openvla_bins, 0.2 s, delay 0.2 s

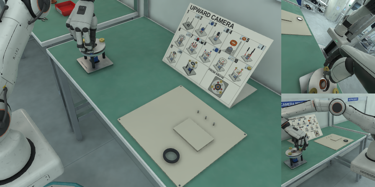R -227 -211 1112, 2 73 68, -28 66 -70, 15, tips 21 47 177, 34 84 178, 8 83 177, -14 61 80, -31 60 72. Camera 720, 0 -73 -68

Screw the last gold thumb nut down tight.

128 128 128 128 128 128 1 128 128 128 128 128 128 128 128 128 128 128 128 128 128 128
